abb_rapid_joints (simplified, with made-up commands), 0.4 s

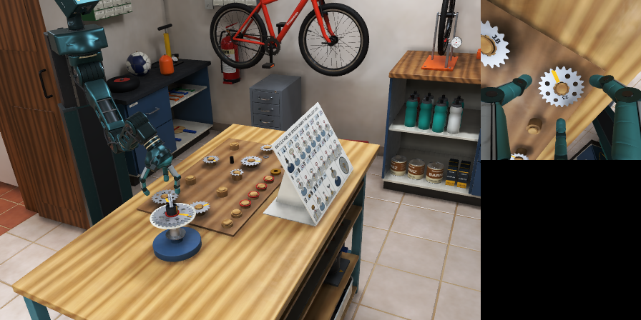R joints -2 45 84 16 -92 160, 635 48 77, 0 0 -100, -89 -46 0, 104, tips 0 -61 153, 52 30 153, -52 30 153. Torso joints 590. Base. Camera 1975 -408 849, -77 45 -45, 53 85 -7
MoveAbsJ [-1.7,45.4,83.7,16.5,-92.0,160.2], v10, fine, tool0;
g_MoveTo 104.3;
Set_thumb [0.0,-61.1,152.8];
Set_index [52.1,30.1,152.7];
Set_middle [-52.1,30.1,152.8];
Set_torso [589.7];
Set_base [0.0,0.0,0.0];

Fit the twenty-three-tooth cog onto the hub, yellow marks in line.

MoveAbsJ [-1.8,44.3,83.9,15.7,-90.9,160.7], v30, fine, tool0;
g_MoveTo 105.1;
Set_thumb [0.0,-61.3,152.8];
Set_index [52.6,30.2,152.6];
Set_middle [-52.5,30.2,152.8];
